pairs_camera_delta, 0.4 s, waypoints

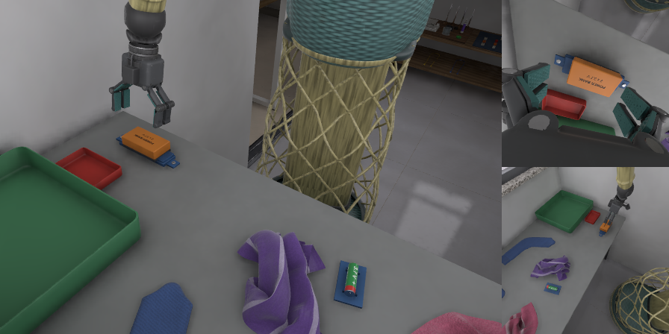R -264 -121 969, -17 86 48, 87 36 -33, 112. Camera 626, 6 -77 -63

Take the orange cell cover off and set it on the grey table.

position x=+1 y=+27 z=-22 rotation rx=-3.6 ry=+1.1 rz=+2.8
